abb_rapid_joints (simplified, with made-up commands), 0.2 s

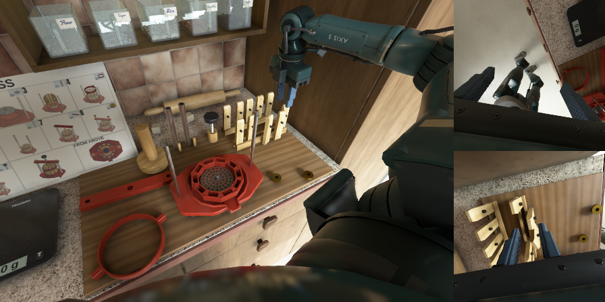R joints 108 78 -107 86 -92 91 -75, 432 -534 1072, 1 -10 -100, -99 14 -3, 30. L joints 134 71 -94 127 -55 111 -78, 282 281 1244, 0 0 -100, 65 -76 0, 110. Torso joints 479. Base. Head -38 45. Camera 94 -50 1410, 56 -44 -70, -61 -79 0
T_ROB_R: MoveAbsJ [107.8,78.5,-106.8,85.6,-92.2,90.8,-75.3], v10, fine, tool0;
T_ROB_R: g_MoveTo 30.4;
T_ROB_L: MoveAbsJ [134.0,71.2,-93.9,126.7,-54.6,110.8,-78.1], v10, fine, tool0;
T_ROB_L: g_MoveTo 110.0;
Set_torso [478.9];
Set_base [0.0,0.0,0.0];
Set_head [-37.8,44.6];

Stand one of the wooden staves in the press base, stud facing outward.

T_ROB_R: MoveAbsJ [107.1,78.4,-107.1,84.6,-92.5,90.1,-75.3], v50, fine, tool0;
